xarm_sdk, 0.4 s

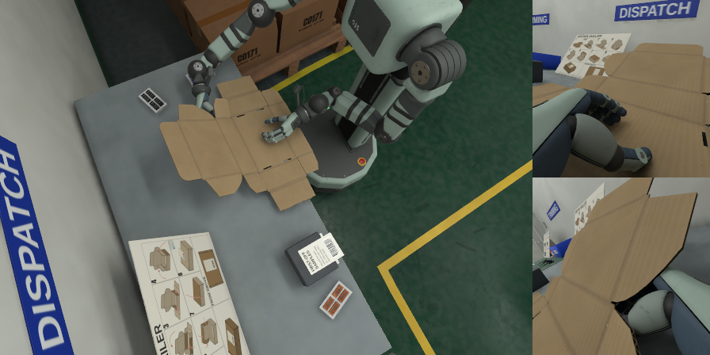R 603 -44 47, -37 87 -32, 92 39 1, 10, tips 10 28 105, 18 51 106, 4 51 105, -10 52 102. L 448 33 20, 80 -43 -42, -57 -76 -31, 50, tips 16 -9 104, 18 -71 105, 5 -73 105, -6 -74 102. Base. Camera 691 459 977, -16 -26 -95, -89 45 3
right.set_servo_cartesian([603.4, -43.8, 47.2, 178.6, -71.6, 114.5])
right.set_gripper_position(108)
right.move_thumb(9.9, 28.0, 104.7)
right.move_index(17.6, 50.6, 105.5)
right.move_middle(3.6, 51.1, 105.5)
right.move_ring(-10.2, 52.0, 102.2)
left.set_servo_cartesian([448.0, 33.0, 20.0, -143.3, -58.8, -69.6])
left.set_gripper_position(530)
left.move_thumb(16.2, -9.3, 104.3)
left.move_index(17.6, -71.5, 104.9)
left.move_middle(4.5, -72.7, 105.0)
left.move_ring(-5.5, -74.5, 101.5)
base.move(0.0, 0.0, 0.0)

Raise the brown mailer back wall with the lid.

right.set_servo_cartesian([569.2, -33.5, 75.3, 180.4, -66.5, 125.1])
right.set_gripper_position(122)
right.move_thumb(17.5, 26.6, 104.7)
right.move_index(17.6, 50.8, 105.5)
right.move_middle(3.6, 51.3, 105.6)
right.move_ring(-10.2, 52.7, 102.2)
left.set_servo_cartesian([451.4, 32.9, 8.8, -146.0, -58.7, -68.1])
left.set_gripper_position(602)
left.move_thumb(6.5, -2.6, 103.1)
left.move_index(17.6, -71.7, 104.9)
left.move_middle(3.6, -72.0, 105.0)
left.move_ring(-15.3, -72.1, 103.6)
base.move(0.1, 0.1, 0.0)
